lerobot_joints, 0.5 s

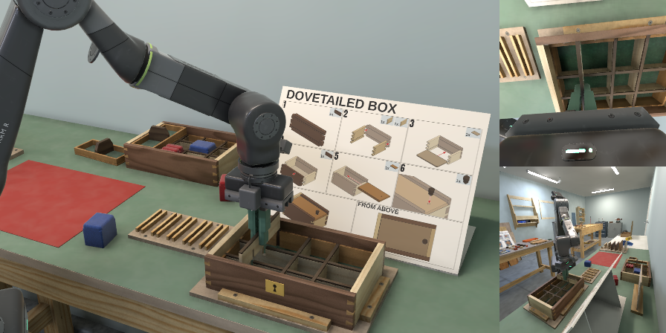R joints -5 41 79 0 60 -40, 593 -19 924, 0 0 -100, 70 -71 0, 5. Torso joints 431. Base. Camera 284 -919 1504, 28 86 -42, 95 -32 -2
{"j1.pos": -5.0, "j2.pos": 40.5, "j3.pos": 79.4, "j4.pos": 0.0, "j5.pos": 60.1, "j6.pos": -39.6, "grip.pos": 5, "t1.pos": 431.2, "forward.pos": 0.0, "left.pos": 0.0, "turn_left.pos": 0.0}

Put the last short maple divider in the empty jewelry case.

{"j1.pos": -5.0, "j2.pos": 41.2, "j3.pos": 79.8, "j4.pos": 0.0, "j5.pos": 59.0, "j6.pos": -39.5, "grip.pos": 0, "t1.pos": 431.2, "forward.pos": 0.0, "left.pos": -0.1, "turn_left.pos": 0.0}
